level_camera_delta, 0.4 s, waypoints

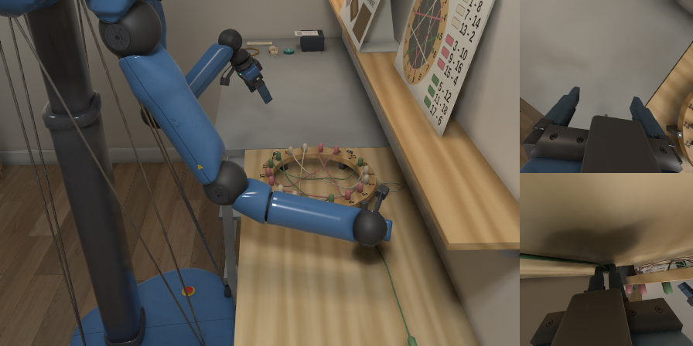R 265 799 1003, 22 60 77, -96 0 28, 13. L -14 675 1588, 40 89 24, 47 3 -88, 94. Base. Camera 1578, -1 53 85, 100 2 0

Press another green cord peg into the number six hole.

R500487500496498490487 L500500500 B500500500
